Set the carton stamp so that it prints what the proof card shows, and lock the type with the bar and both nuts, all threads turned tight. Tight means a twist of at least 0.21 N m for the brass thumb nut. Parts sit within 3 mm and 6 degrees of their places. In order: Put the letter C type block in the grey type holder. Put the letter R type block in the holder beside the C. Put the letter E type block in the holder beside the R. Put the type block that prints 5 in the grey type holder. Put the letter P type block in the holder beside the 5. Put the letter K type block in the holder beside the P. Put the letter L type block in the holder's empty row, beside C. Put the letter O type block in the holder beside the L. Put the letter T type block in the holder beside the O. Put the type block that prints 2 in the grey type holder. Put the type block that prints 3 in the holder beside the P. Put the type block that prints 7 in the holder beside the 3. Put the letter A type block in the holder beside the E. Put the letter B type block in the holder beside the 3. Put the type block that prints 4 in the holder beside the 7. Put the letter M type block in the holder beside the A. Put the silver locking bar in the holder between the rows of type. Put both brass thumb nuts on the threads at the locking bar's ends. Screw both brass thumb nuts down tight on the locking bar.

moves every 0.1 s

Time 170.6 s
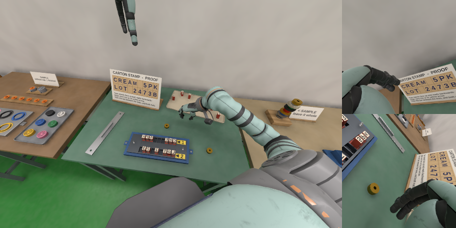C552 R524619338503599511408498539027t512519605i520559605m506559605e603599290 L475528334500600500540500408081t513510603i520411604m505411605e433489257 E477547

R534497528497546501500e504500495
R535497528498546501500e500501499
R537497529499546502500e498501502
R540498531499546502500e495501505
R542499533499545502500e492502508
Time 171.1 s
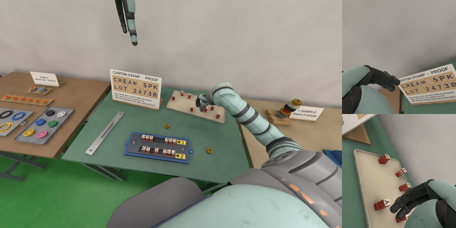C552 R544618354504600502471500596027t512519605i520559605m506559605e604599289 L475528334500600500540500408081t513510603i520411604m505411605e433489257 E477547

R543502534500542502500
R541508531500538502500
R528516521500525501500
R513521510501511499500
R504514502
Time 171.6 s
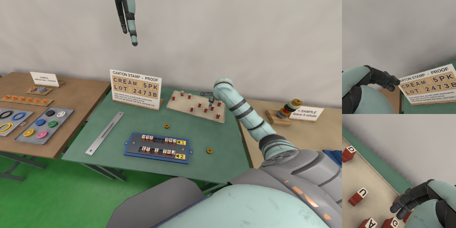C552 R563624370499600500535500594027t512519605i520559605m506559605e600601291 L475528334500600500540500408081t513510603i520411604m505411605e433489257 E477547

R500504499
R499500498500500500500
hold
hold
hold
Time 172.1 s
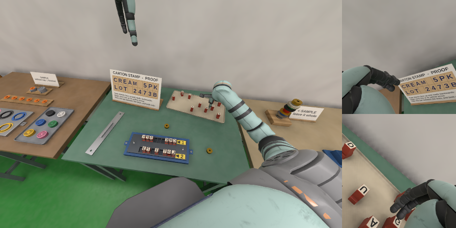C552 R564626370500600500535500594027t512519605i520559605m506559605e600602291 L475528334500600500540500408081t513510603i520411604m505411605e433489257 E477547

R497503500
R495508501
R494513501
R495516501500501499500
R496515500
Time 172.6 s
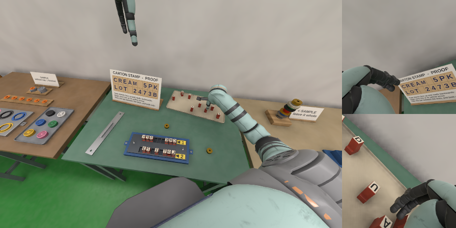C552 R562633371500600500536500593027t512519605i520559605m506559605e597604291 L475528334500600500540500408081t513510603i520411604m505411605e433489257 E477547

R497513500
R498507499
hold
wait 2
R500498499
Rt500503500i500497500m500497500
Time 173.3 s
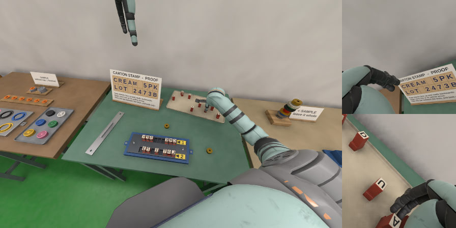C552 R561636372500600500536500593027t512520605i520559605m506559605e597605290 L475528334500600500540500408081t513510603i520411604m505411605e433489257 E477547

Rt500506500i500494500m500495500
Rm500495500
Rt500505500i500494500m500495500
Rt500505500i500494500m500495500
Rt500500499i500499500m500497500
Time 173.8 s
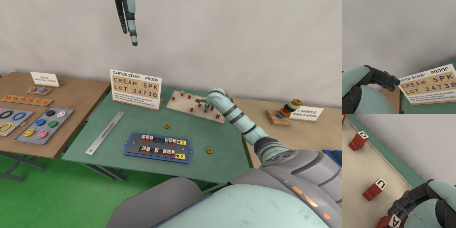C552 R561636372500600500536500593015t512525605i520552606m506553606e597605290 L475528334500600500540500408081t513510603i520411604m505411605e433489257 E477547

Rt501507498i499497499m499498499
Rt502514496i499495498m499495498
R500496499t502518494i499492497m499493496
R500486499
R499474497500498500500i498491497m500492497
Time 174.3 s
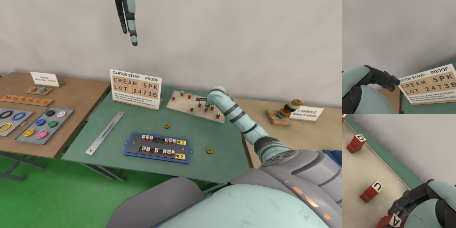C552 R561632371500600500536500593013t513527604i521552606m505552605e597605291 L475528334500600500540500408081t513510603i520411604m505411605e433489257 E477547

R495465489500488502500m500492497
R492462479499476503500i498490497
R487470468498466504500
R481481461497460504500
R478489461496457504500
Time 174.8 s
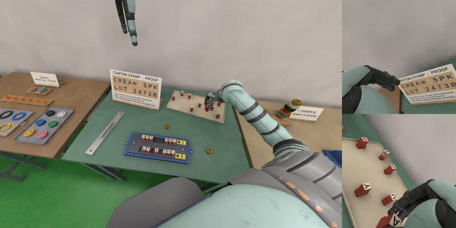C552 R554618357496600495481504598013t513526604i520551606m505552605e608597285 L475528334500600500540500408081t513510603i520411604m505411605e433489257 E477547

R477493464496457504500e512493489
R476494467495457504500e505496497
R474495469494457503500e501495506
R473495471494457502500e497493514
R473495473494458501500e492492521
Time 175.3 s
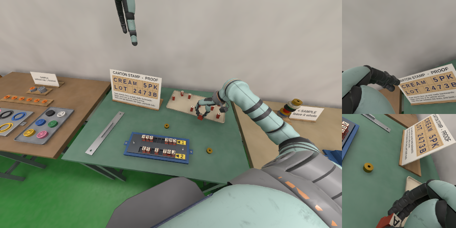C552 R543616341499599485420509560013t513526604i520551606m505552605e611594286 L475528334500600500540500408081t513510603i520411604m505411605e433489257 E477547

R472495474494457500500e487492528
R471496475494457500500e482493532
R470496476495457499500e476493535
R468496477495457498500e470493537
R466496477495457497500e463493539
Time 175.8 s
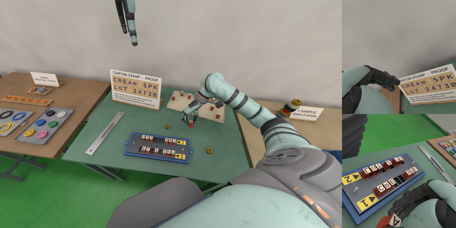C552 R526615327519597482404514475013t513526604i520551606m505552605e600590303 L475528334499600500540500408081t513510603i520411604m505411605e433489257 E477547

R465496478496458496500e457493538
R464496479498458496500e451492536
R462497479498458496500e445490532
R459498480499458495500e438488529
R457500481500459495500e435482525
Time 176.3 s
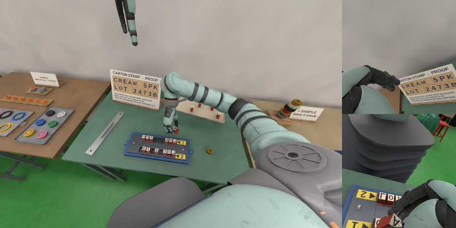C552 R506614317536593502454519413013t513526604i520551606m505552605e571584321 L475528334499600500540500408081t513510603i520411604m505411605e433489257 E477547

R456507483501461496500e434481518
R459514486501465497500e438484509
R474520491501478498500e460495501
R490522496501491500500t501516495e484508496
R498514498
